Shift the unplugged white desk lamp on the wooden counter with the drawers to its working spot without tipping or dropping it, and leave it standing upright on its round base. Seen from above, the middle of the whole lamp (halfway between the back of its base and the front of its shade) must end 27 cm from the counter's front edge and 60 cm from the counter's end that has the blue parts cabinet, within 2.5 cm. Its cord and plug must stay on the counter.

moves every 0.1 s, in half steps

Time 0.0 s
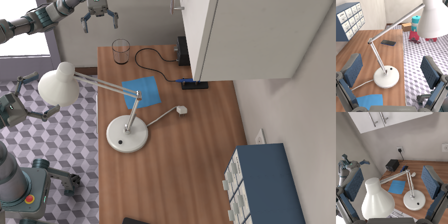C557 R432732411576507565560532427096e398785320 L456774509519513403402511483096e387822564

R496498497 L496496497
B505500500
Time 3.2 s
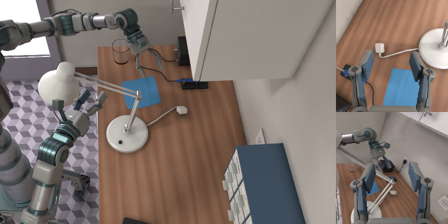C557 R459761429540499592581454464058e409810322 L505814494550563440414524454062e413818557

R516540525481482470500 L549556478524482502500
R514540525481482472500 L547556478524482502500
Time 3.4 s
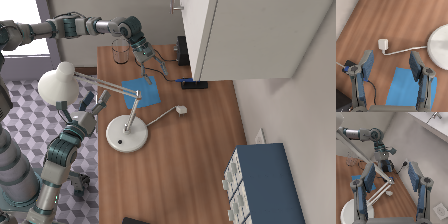C557 R461766432534502594577443473058e410812324 L511821492552568449417527451062e417818553

R514540525481482472500 L547554478526482501500
R514540523483482470500 L547552478526482501500e538504446
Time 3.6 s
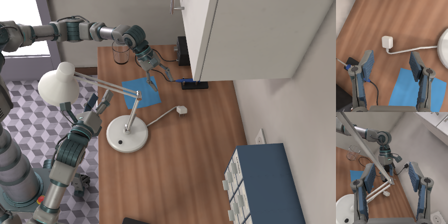C557 R463771435528505596572433482058e412814327 L516827490555573460420532449062e420818549

R514540523483482470500 L546554480524480502500
R514540525481482472500 L544552480524482502500
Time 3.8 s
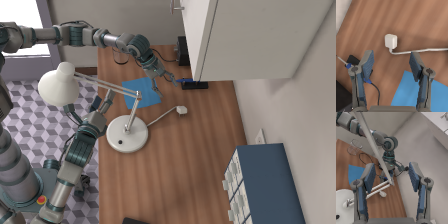C557 R465775437522508597566425491058e414817330 L522833488556577470423535446062e424819543

R512536523482484474500 L538542482520484502500
R511530518486486477500 L529532487516488501500
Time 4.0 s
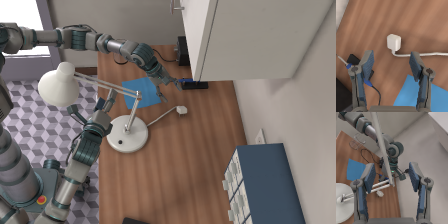C557 R467779440517512598559419500058e416818334 L526838486557579478426538445062e427818538

R506522513489490484500 L518522491512490500500
R503512509492494490500 L511514494508494499500
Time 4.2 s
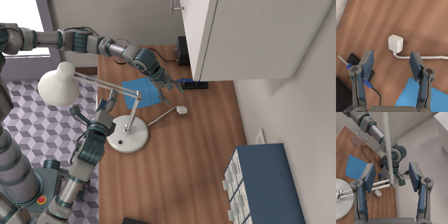C557 R468782441515515598554416505058e417819336 L528840485557580483427540445062e429818534

R499504506 L505506497
hold
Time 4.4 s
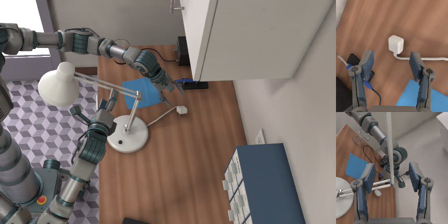C557 R468782442514516598554416506058e418819337 L529841485557580484427541445062e430818533

R498496500500500498500
R498496500
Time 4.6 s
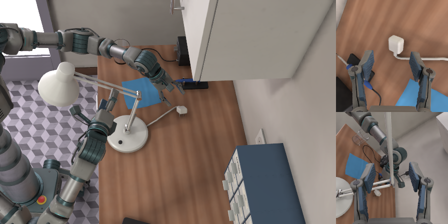C557 R468782442514515598553415506058e418819337 L529841485558580484428541445062e430818533

hold
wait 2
R496496499
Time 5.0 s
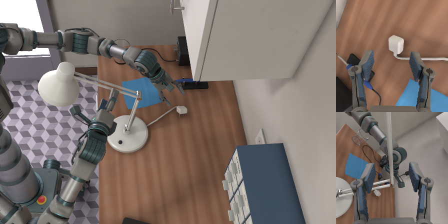C557 R468782442514515598553415506058e418819337 L529841485558580484428541445062e430818533

R494494499 L496494499
hold
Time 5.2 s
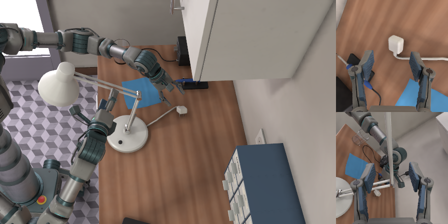C557 R468782442514515598553415506058e418819336 L528840485558580484428541445062e430818533

hold
hold
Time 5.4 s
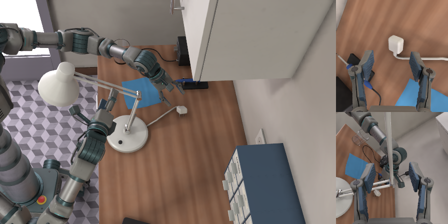C557 R468782442514515598553415506058e418819336 L528840485558580484428541445062e430818533

R498500510 L502506498500498500500
R498504520 L507520495
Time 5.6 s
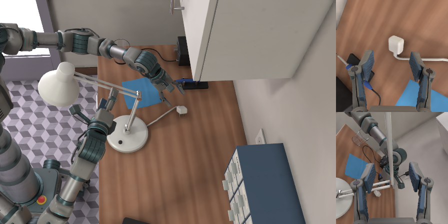C557 R468782443514515598553415506058e418819337 L529842485558580484428541444062e430818533

R500508535 L516538489498496500500
R502510545 L525552486498494500500
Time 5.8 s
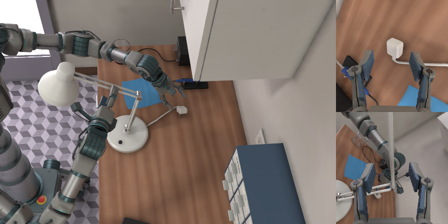C557 R468784447514515598553415506058e419819339 L531847483558580485429540442062e430819530

R505508552 L526558489498496500500
R505506550 L524556492
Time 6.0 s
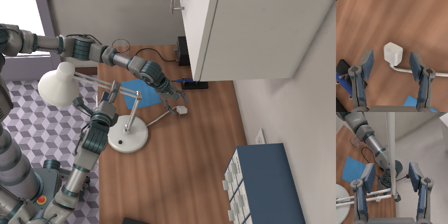C557 R469785453514515598553415506058e422820343 L535853482558580485429540441062e431820527

R501504539 L517540495
R500500524 L509524496
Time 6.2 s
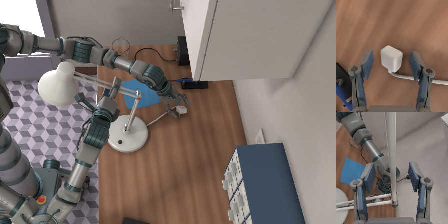C557 R469785456514515598553415506058e423820346 L537858482558580485429540441062e432821524

R498496510 L502508498
hold
